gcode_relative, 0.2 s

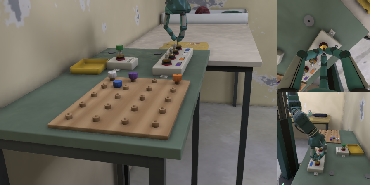R 492 -300 79, 0 0 -100, -91 -41 0, 10, tips 0 -13 152, 12 7 152, -12 7 152. Base. Camera -68 785 292, 54 -77 -34, -83 -56 -4

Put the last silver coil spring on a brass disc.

G91 G1 X0.0 Y-0.1 Z-9.1 A0.0 B0.0 C0.0 S0.0
